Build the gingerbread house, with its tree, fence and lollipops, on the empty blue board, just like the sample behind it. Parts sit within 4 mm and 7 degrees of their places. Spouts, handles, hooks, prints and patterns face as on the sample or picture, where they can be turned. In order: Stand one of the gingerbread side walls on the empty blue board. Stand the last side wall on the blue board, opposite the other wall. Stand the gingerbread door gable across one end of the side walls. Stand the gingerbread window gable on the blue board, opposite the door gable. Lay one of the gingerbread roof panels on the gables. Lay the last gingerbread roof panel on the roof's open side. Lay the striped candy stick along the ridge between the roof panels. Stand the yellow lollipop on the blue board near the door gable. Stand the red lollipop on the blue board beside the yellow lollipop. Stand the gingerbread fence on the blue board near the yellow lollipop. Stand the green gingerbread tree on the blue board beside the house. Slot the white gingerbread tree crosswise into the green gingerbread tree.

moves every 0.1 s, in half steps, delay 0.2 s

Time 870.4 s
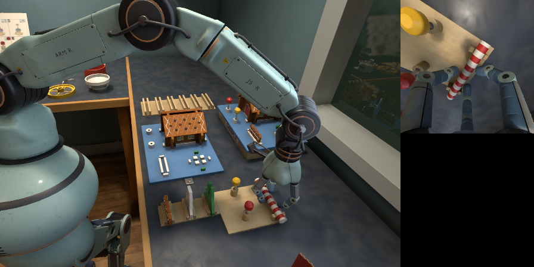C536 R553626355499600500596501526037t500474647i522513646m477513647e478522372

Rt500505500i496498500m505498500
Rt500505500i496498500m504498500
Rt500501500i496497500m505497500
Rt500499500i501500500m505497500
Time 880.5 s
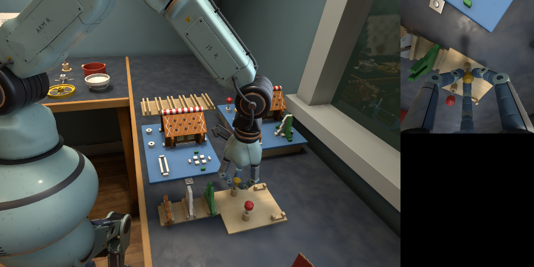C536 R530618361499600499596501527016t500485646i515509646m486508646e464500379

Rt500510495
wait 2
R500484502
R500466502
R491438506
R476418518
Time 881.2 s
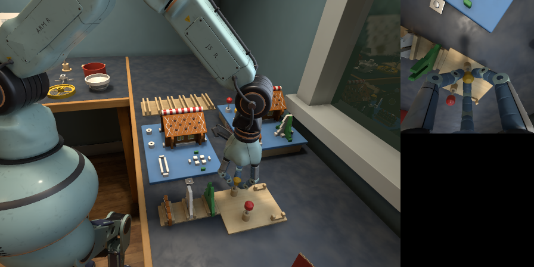C536 R530616361499600499596501527016t500485646i515509646m486508646e463498379

R446424539
R418446558
R403474569
R399494572
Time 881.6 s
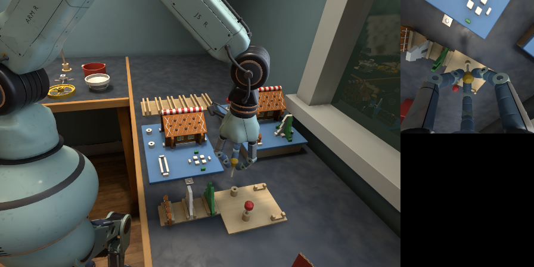C536 R522601367500600499596500526016t500485646i515509646m486508646e449486385

R398510574
R398518574
R399520572
R399522572
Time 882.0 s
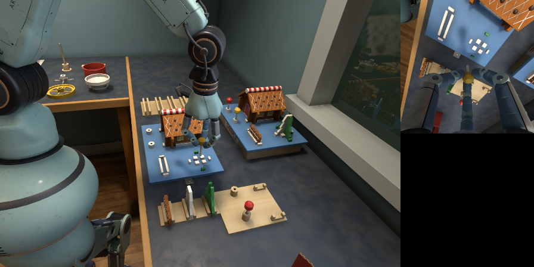C536 R500600383500600499596500526016t500485646i515509646m486508646e433478393

R399526572
R403528571
R415526561
R432524548
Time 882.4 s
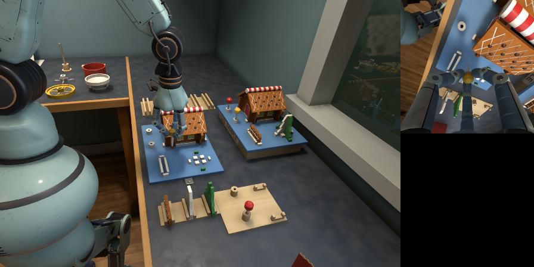C536 R478605399500600499596500527016t500485646i515509646m486508646e421474399

R458520531
R481514515
R495506505
R500502502
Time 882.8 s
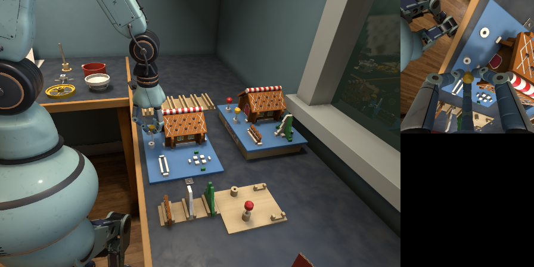C536 R465609407500600499596501527016t500485646i515509646m486508646e418474401

hold
hold
R500502498502500498500
R498506498
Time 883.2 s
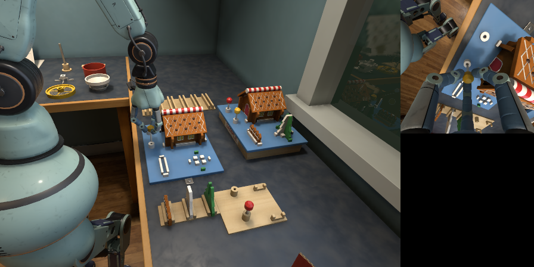C536 R465610408499600499596501527016t500485646i515509646m486508646e418474401

R496512497502500498500
R498514500
R500514500
R500514500
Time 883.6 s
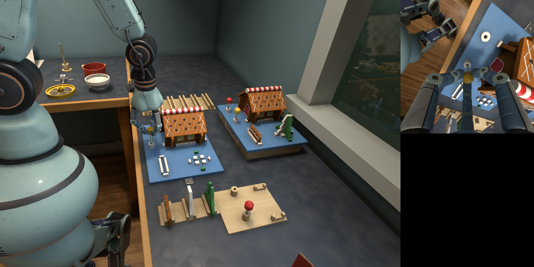C536 R464612408500600501596499526016t500485646i515509646m486508646e419474402

R500514500i489491494
R500512500
R500508500
R502506500
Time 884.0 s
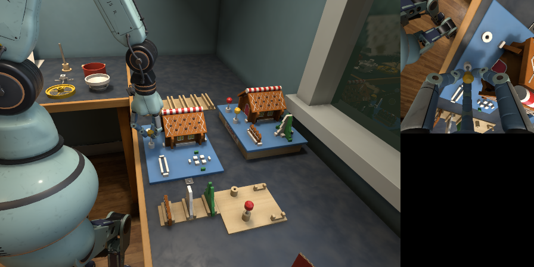C536 R464615408500600501596499527016t500485646i515509646m486508646e422475403

hold
R500500500
hold
hold
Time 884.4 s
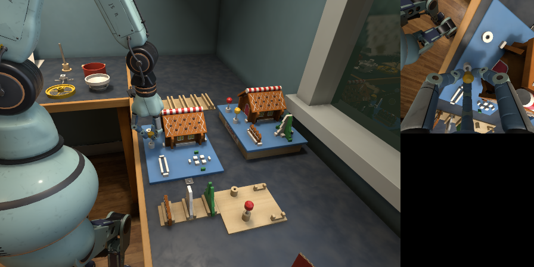C536 R464616408500600501596499527016t500485646i516509646m487508646e423476403

R500502500t500508496i491494495m509494495
Rt500503499i497498499m503498499
R500502500t500499500i501500500m499501500
Rt500497500i503502500m497502500
Rt500495500i504502500m496503500
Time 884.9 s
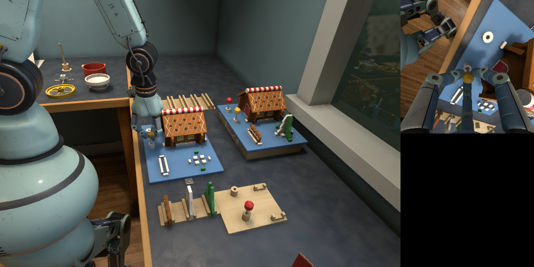C536 R464616408501600501596499527018t500484647i516509647m486508646e423476403

R500498500t500486500i511506500m489506500
R500486500t500488500i508505500m491505500
R502468498t500492500i505503500
R510438492t500498500
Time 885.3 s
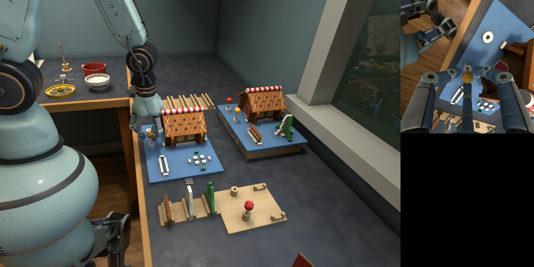C536 R464615408500600501596499527038t500473647i524514647m478513646e422475403

R523420478m499500501
R548436452
R577466427
R594492414
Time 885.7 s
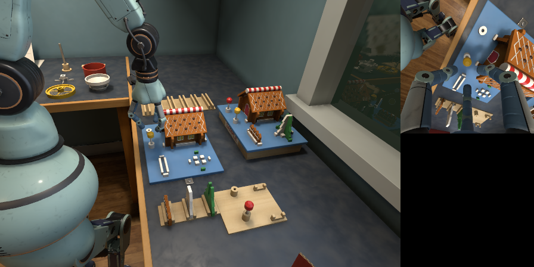C536 R470601402501600501596499527043t500471647i525515647m475514647e413472397

R596504414
R594508412498500500500
R594510412
R596510410496500499500
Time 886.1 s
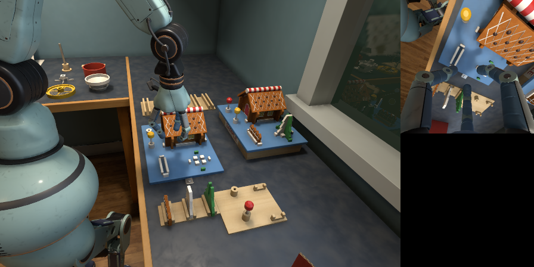C536 R490600384500600502596500527042t500471647i525515647m475514647e429475392

R596508412
R594508414498500500500
R594510412
R594510412498500500500
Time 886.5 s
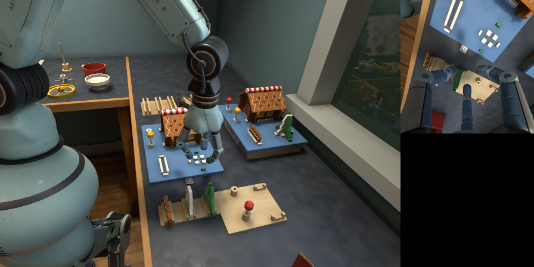C536 R510602365499600501596501527042t500471647i525515647m475514647e445483383

R591512416
R584524424
R569536436
R542538463
